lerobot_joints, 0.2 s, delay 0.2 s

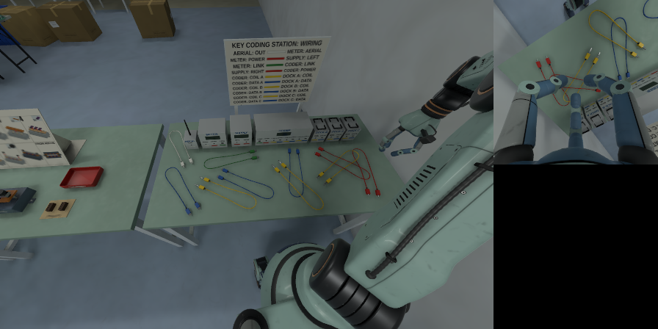R joints 53 27 88 8 72 -81, 311 -382 304, -5 17 -98, 91 41 3, 30, tips 0 -23 147, 20 11 146, -19 11 147. Torso joints 307. Base. Head -11 56. Camera 39 196 767, 54 -11 -83, -19 -98 0
{"j1.pos": 53.2, "j2.pos": 26.6, "j3.pos": 88.3, "j4.pos": 8.5, "j5.pos": 71.7, "j6.pos": -81.2, "grip.pos": 21, "thumb_x.pos": 0.0, "thumb_y.pos": -22.8, "thumb_z.pos": 146.6, "index_x.pos": 20.1, "index_y.pos": 11.1, "index_z.pos": 146.2, "middle_x.pos": -19.5, "middle_y.pos": 11.3, "middle_z.pos": 146.5, "t1.pos": 307.3, "forward.pos": 0.0, "left.pos": 0.0, "turn_left.pos": 0.0, "pan.pos": -11.2, "tilt.pos": 56.3}

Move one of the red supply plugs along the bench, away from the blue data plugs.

{"j1.pos": 52.3, "j2.pos": 42.3, "j3.pos": 77.7, "j4.pos": 25.6, "j5.pos": 73.6, "j6.pos": -71.5, "grip.pos": 21, "thumb_x.pos": 0.0, "thumb_y.pos": -23.5, "thumb_z.pos": 146.0, "index_x.pos": 20.4, "index_y.pos": 11.2, "index_z.pos": 146.3, "middle_x.pos": -19.5, "middle_y.pos": 11.2, "middle_z.pos": 146.3, "t1.pos": 307.3, "forward.pos": -0.1, "left.pos": 0.0, "turn_left.pos": 0.0, "pan.pos": -11.2, "tilt.pos": 56.3}
